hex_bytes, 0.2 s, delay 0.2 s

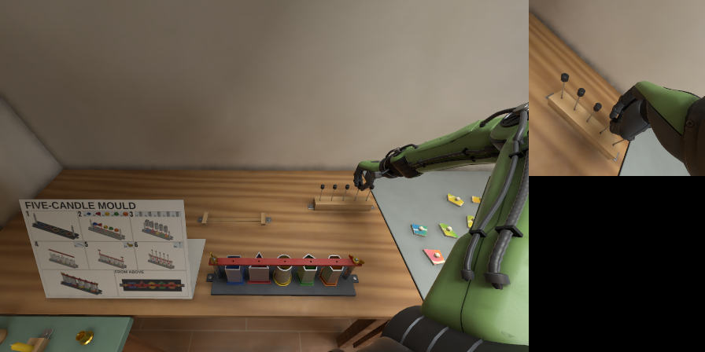R 349 561 539, 0 100 0, -19 0 98, 5, tips 15 37 124, 24 58 125, 6 57 124, -10 38 59. Base. Camera 1467, 0 69 72, 100 0 0

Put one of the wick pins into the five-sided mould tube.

7FB80C744800800800FFF800800800800800800800800800800800800800800800
